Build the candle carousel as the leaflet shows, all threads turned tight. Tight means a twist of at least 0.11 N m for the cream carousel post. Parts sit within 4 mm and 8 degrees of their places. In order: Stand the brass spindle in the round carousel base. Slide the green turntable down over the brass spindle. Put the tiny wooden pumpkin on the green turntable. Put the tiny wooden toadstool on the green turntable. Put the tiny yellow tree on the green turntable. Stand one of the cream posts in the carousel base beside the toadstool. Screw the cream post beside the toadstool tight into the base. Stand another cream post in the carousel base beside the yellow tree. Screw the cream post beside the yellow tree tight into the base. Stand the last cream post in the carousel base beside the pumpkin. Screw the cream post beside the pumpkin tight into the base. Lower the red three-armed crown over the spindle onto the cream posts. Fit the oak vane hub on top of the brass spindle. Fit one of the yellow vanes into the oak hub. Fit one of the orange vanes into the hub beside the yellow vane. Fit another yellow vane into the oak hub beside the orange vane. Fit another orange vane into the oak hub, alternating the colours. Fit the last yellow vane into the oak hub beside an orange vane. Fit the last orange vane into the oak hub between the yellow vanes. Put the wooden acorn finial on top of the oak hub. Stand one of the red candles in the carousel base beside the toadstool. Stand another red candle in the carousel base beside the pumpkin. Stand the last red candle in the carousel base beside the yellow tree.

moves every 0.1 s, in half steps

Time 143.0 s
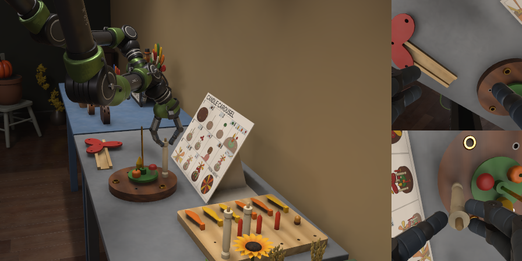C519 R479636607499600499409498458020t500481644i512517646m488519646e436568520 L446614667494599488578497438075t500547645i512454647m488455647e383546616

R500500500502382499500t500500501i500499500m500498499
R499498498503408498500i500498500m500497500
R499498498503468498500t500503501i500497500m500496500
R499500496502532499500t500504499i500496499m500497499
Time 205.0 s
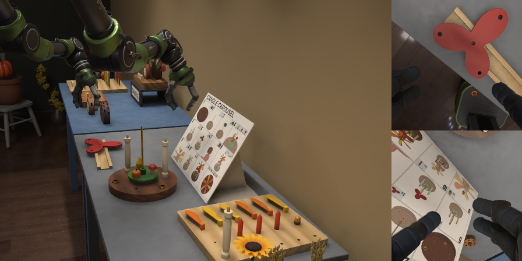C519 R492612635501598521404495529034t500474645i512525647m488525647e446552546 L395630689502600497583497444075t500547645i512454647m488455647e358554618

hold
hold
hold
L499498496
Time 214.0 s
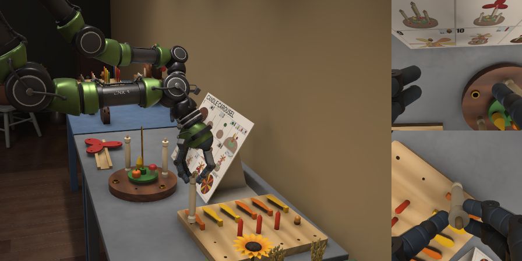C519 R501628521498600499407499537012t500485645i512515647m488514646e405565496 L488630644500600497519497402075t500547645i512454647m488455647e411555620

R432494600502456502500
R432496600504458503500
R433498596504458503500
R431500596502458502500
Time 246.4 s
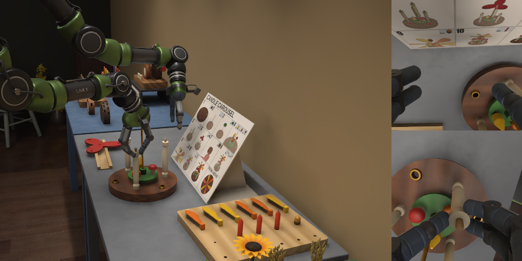C519 R457636581500600500414500450012t500485644i512515645m488515645e388568505 L488630644500600497519497402075t500547645i512454647m488455647e411555620

R499498496500586500500t500518491i500486495m500485494
R499498496500614500500t500515494i500491497m500488496
R501496496500628498500t500513495i500493498m500489497
R499496496500632498500t500514494i500491497m500488496
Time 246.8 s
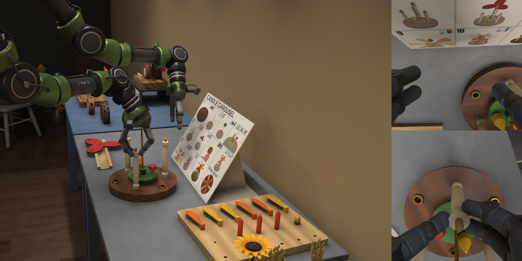C519 R457636581499600501401499516012t500485644i512514645m488515646e390566512 L488630644500600497519497402075t500547645i512454647m488455647e411555620

R499496496498632498500t500515493m500487495
R497496495498630500500t500512495i500492497m500489496
R497498495498618500500t500504499i500497499m500496499
R496498497498594500500t500499500i500501500m500501500
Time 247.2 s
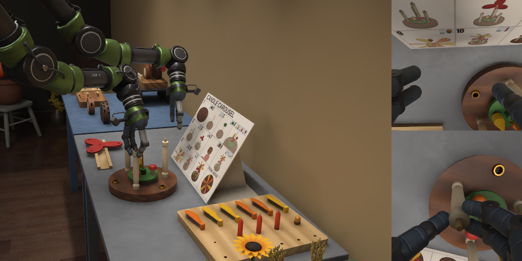C519 R457636581500600501440499580013t500485644i512514645m488515646e398558524 L488630644500600497519497402075t500547645i512454647m488455647e411555620

R496498497498532500500t500498500i500502500m500502500
R498498498498468500500t500498500i500502500m500502500
R498498498500414502500m500502500
R500496498500386502500i500501500
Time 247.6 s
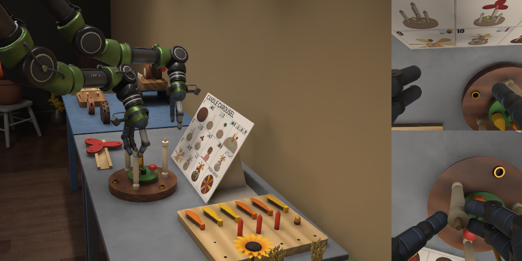C519 R457636581499600500424499565017t500482644i512517645m488517646e397558524 L488630644500600497519497402075t500547645i512454647m488455647e411555620

R501496496500374500500
R500498498500370498500
R498500500500370498500i500501500m500501500
R498500500502372498500t500497501i500502501
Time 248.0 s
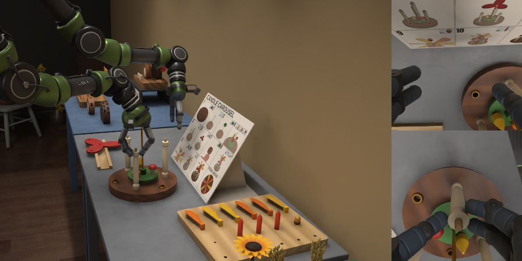C519 R457636581499600499400499491018t500482644i512517645m488518646e390566512 L488630644500600497519497402075t500547645i512454647m488455647e411555620

R498500500502384498500t500501500i500499500m500498499
R498500498502402498500t500505499i500496500m500495499
R498498498502436498500t500510497i500493498m500492498
Ri500494498
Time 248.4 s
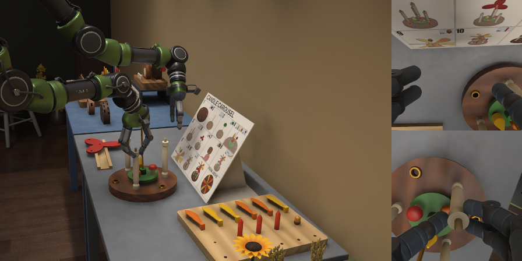C519 R457636581500600500419500441014t500484644i512515645m488515645e388569505 L488630644500600497519497402075t500547645i512454647m488455647e411555620

Rt500496501i500504501m500504501
Rt500495502m500505502
Rt500495502i500505502
Rt500498501
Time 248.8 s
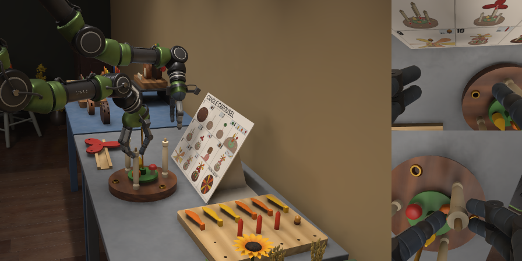C519 R457636581500600500420500439023t500479646i512519647m488519647e388569504 L488630644500600497519497402075t500547645i512454647m488455647e411555620

Ri500501500m500500499
Rt500501500i500499500m500499500
R496500497
hold
hold
R498498498
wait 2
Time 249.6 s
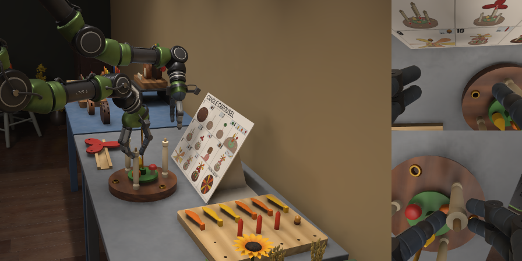C519 R457636581500600500420500439021t500480646i512518647m488519647e388569504 L488630644500600497519497402075t500547645i512454647m488455647e411555620

R500498498500530500500t500503499i500498499m500497499
R500498498500564500500t500508497i500494498m500493498
R502496498500598500500t500504499i500497499m500497499
R502496498498616498500t500508497i500494498m500494498
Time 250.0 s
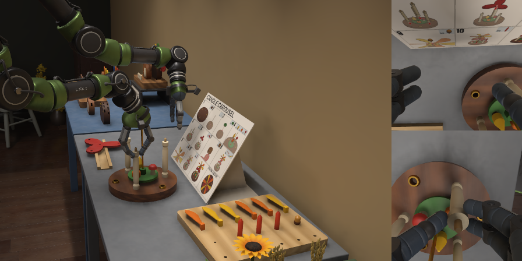C519 R457636581499600500405499468015t500483645i512515646m488516646e388568507 L488630644500600497519497402075t500547645i512454647m488455647e411555620

R501496496498628498500t500512495i500492497m500490496
R499496496498632498500
R499496496500632498500t500510496i500493498
R499496496500628498500t500507498i500495499m500493498
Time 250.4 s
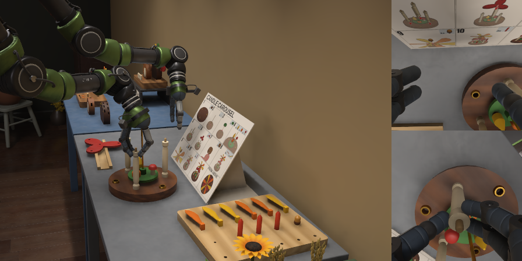C519 R457636581499600500411499545012t500485644i512513645m488515646e394562518 L488630644500600497519497402075t500547645i512454647m488455647e411555620

R496496497498616498500t500502499i500498499m500497499
R496496497498594500500t500499500i500501500m500501500
R498498498500532500500t500498500i500502500m500502500
R500498500500468500500t500497500i500503500m500502500
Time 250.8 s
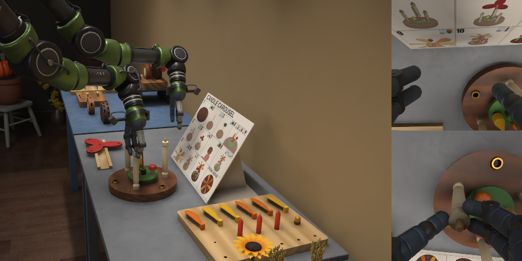C519 R457636580500600500449501586016t500483644i512515646m488517646e400555527 L488630644500600497519497402075t500547645i512454647m488455647e411555620

R500498500502414502500t500498500
R498496498500386500500m500501500
R499496496500374500500
R500498498500370498500
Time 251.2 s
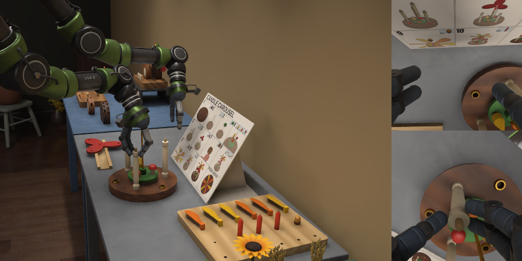C519 R457636581499600500409499541019t500482644i512517646m488518646e393563518 L488630644500600497519497402075t500547645i512454647m488455647e411555620

R502498500502368500500t500499500i500502500m500501500
R502498502502370498500t500498501i500502501m500500501
R500498500502384498500t500501500i500499500m500497499
R498500500503408496500t500501501i500499501m500497500
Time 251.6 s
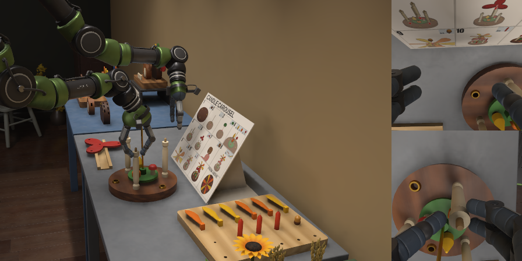C519 R457636581499600499407499463021t500480645i512518646m488519647e389568507 L488630644500600497519497402075t500547645i512454647m488455647e411555620

R496500497502468498500t500504499i500497500m500496499
R497500495500532500500t500513495i500491497m500489496
R499498496500586500500t500521490i500484493m500483493
R500498498500614500500t500515493i500489495m500488495
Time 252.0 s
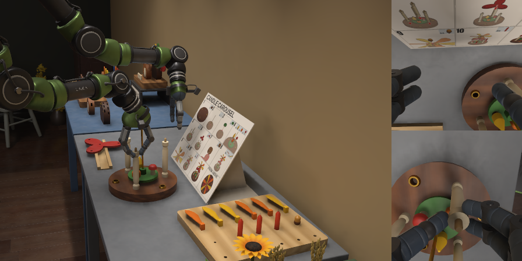C519 R457636581499600500405499468012t500485644i512513645m488515646e388568507 L488630644500600497519497402075t500547645i512454647m488455647e411555620

R501496496500628498500t500509497i500496499m500493498
R499494496500632498500t500508497i500497499
R499496494498632498500t500510496i500494498m500491497
R497496495498630500500t500509497i500495498m500492497
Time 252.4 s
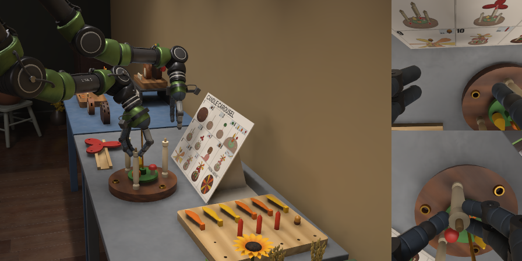C519 R457636581499600501411499545013t500485644i512514645m488515646e394563518 L488630644500600497519497402075t500547645i512454647m488455647e411555620

R497496495498618500500t500503499i500498499m500497499
R496498497498594500500t500499500i500501500m500501500
R498498498498532500500t500498500i500502500m500502500
R498498498500468500500t500498500i500502500
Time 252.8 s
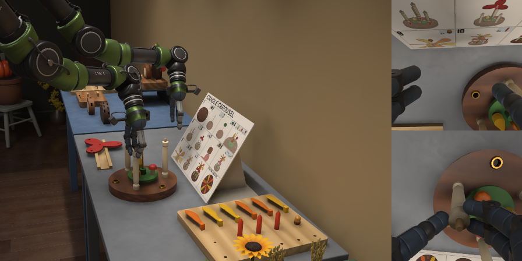C519 R457636581500600500449500586016t500483644i512516645m488517646e400555527 L488630644500600497519497402075t500547645i512454647m488455647e411555620

R498498498500414500500
R498496498500386500500
R500496498500372500500
R500496498500368500500
